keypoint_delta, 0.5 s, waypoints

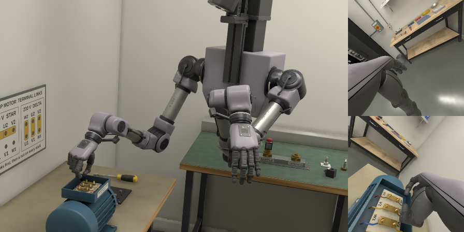R -293 649 1480, -10 99 -9, -43 -13 -89, 11, tips 15 28 109, 22 65 110, 5 43 74, -11 40 66, -27 38 59. L 209 461 1169, 0 100 0, -5 0 100, 96, tips 15 12 123, 26 -105 124, 5 -106 125, -16 -106 122, -40 -102 103. Base. Camera 883, 2 26 97, 100 -7 0

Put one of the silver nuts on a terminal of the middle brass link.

R484565668410476464423461463t501500500i500500500m500500500r500500500l500500500 L500500501 B500500500
